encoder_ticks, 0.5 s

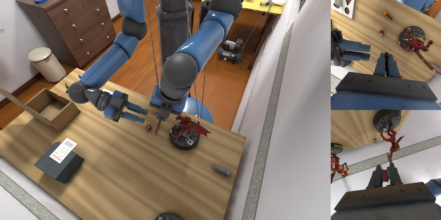R joints 49 -3 86 68 -105 -94, 405 -287 202, 48 81 -34, -82 55 15, 23. L joints -45 34 63 15 -95 16, 435 -223 223, -16 -20 -97, 49 83 -26, 11. Torso joints 830. Base. Camera 726 -276 687, -55 13 -83, 28 96 -4
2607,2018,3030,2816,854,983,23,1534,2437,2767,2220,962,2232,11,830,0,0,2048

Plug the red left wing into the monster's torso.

2566,1998,3217,2584,940,1332,23,1540,2463,2711,2194,917,1866,0,830,0,0,2048
